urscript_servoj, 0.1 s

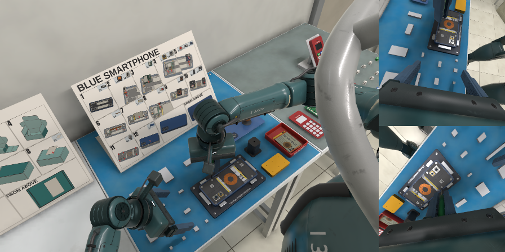R joints 55 37 -67 112 -116 100 112, 396 -134 889, 0 -1 -100, 70 71 0, 12. L joints 46 31 -63 97 85 -69 -55, 403 9 867, -16 -62 -76, -97 26 0, 100. Torso joints 424. Base. Camera 151 191 1525, 46 -48 -75, -77 -64 -7
servoj([0.9516, 0.6437, -1.1765, 1.9583, -2.0265, 1.7441, 1.9512]) # right
rq_move(227) # right
servoj([0.7959, 0.5480, -1.0924, 1.6959, 1.4889, -1.2095, -0.9520]) # left
rq_move(23) # left
set_torso([0.424])
set_base([0.000, 0.000, 0.0000])

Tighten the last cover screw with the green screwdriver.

servoj([1.0035, 0.6648, -1.2375, 1.9642, -1.9931, 1.6997, 1.4589]) # right
rq_move(255) # right
